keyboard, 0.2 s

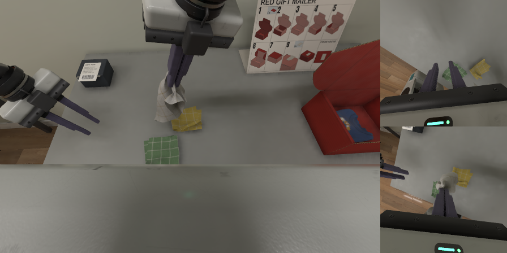R -37 251 252, -28 95 15, 94 24 23, 2. L -306 408 221, 30 95 0, 47 -15 87, 31. Base. Head 0 62. Camera 565, 0 88 47, 100 0 0

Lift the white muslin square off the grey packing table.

R> a1 r2 w3 q4 x2 L> d12 r4 w3 k2 q2 l6 z4
